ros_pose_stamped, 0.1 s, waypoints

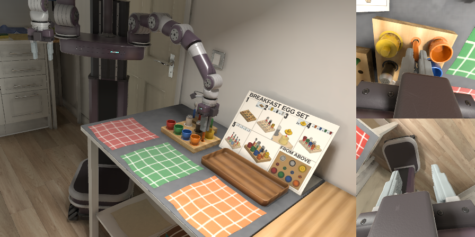R 327 -221 1116, 0 1 -100, 0 -100 -1, 55. L 478 530 895, -1 -1 -100, 61 -80 0, 11. Base. Camera 1655 275 1474, -90 10 -42, 6 99 11
right_pose: {position: {x: 0.3270, y: -0.2212, z: 1.1163}, orientation: {x: -1.000, y: -0.001, z: 0.001, w: 0.003}}
right_gripper: {position: 0.0552}
left_pose: {position: {x: 0.4778, y: 0.5299, z: 0.8953}, orientation: {x: 0.948, y: 0.319, z: -0.005, w: 0.003}}
left_gripper: {position: 0.0107}
base: {forward: 0.0000, left: 0.0000, turn_left: 0.000}

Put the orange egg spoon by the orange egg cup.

right_pose: {position: {x: 0.3271, y: -0.2215, z: 1.1162}, orientation: {x: -1.000, y: -0.001, z: 0.001, w: 0.004}}
left_pose: {position: {x: 0.4777, y: 0.5300, z: 0.8908}, orientation: {x: 0.946, y: 0.323, z: -0.004, w: 0.003}}
left_gripper: {position: 0.0003}
base: {forward: 0.0000, left: 0.0001, turn_left: 0.000}
